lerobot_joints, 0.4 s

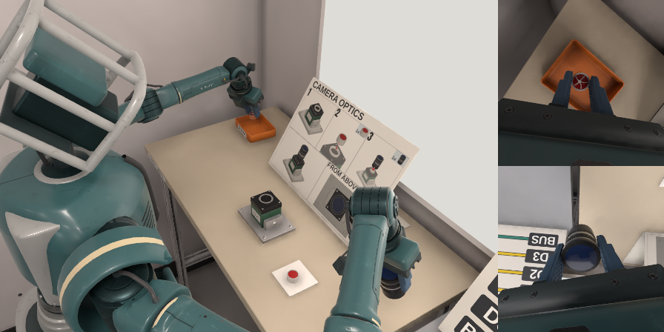R joints 95 64 -84 107 -100 88 -154, 499 -325 179, 33 -6 -94, -26 95 -15, 49. L joints 70 43 -53 47 -126 73 22, 657 493 71, 38 17 -91, 40 -91 0, 27. Torso joints 383. Base. Camera 17 -680 854, 37 70 -60, 88 -48 -2
{"right_j1.pos": 95.5, "right_j2.pos": 64.3, "right_j3.pos": -84.4, "right_j4.pos": 107.0, "right_j5.pos": -100.3, "right_j6.pos": 87.7, "right_j7.pos": -154.1, "right_grip.pos": 44, "left_j1.pos": 69.9, "left_j2.pos": 42.6, "left_j3.pos": -52.5, "left_j4.pos": 46.5, "left_j5.pos": -126.1, "left_j6.pos": 73.1, "left_j7.pos": 22.3, "left_grip.pos": 24, "t1.pos": 382.7, "forward.pos": 0.0, "left.pos": 0.0, "turn_left.pos": 0.0}

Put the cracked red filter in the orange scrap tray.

{"right_j1.pos": 95.5, "right_j2.pos": 64.3, "right_j3.pos": -84.4, "right_j4.pos": 107.0, "right_j5.pos": -100.3, "right_j6.pos": 87.7, "right_j7.pos": -154.0, "right_grip.pos": 35, "left_j1.pos": 67.6, "left_j2.pos": 41.8, "left_j3.pos": -52.9, "left_j4.pos": 46.1, "left_j5.pos": -126.3, "left_j6.pos": 70.5, "left_j7.pos": 23.2, "left_grip.pos": 19, "t1.pos": 382.7, "forward.pos": -0.1, "left.pos": 0.0, "turn_left.pos": 0.0}
